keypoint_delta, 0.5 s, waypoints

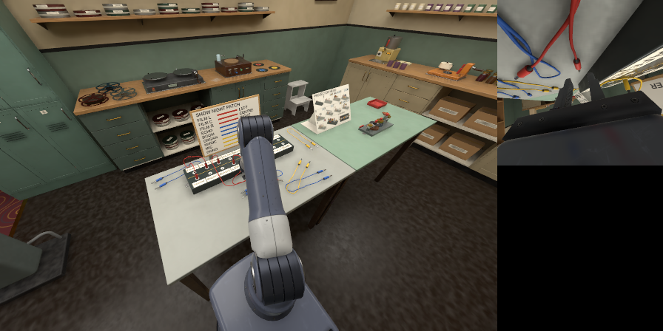R 94 710 701, 46 64 61, -80 0 60, 31. Base. Head -31 45. Camera 762, 0 71 71, 100 0 0

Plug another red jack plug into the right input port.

R514536515498499502497500501 B500500500
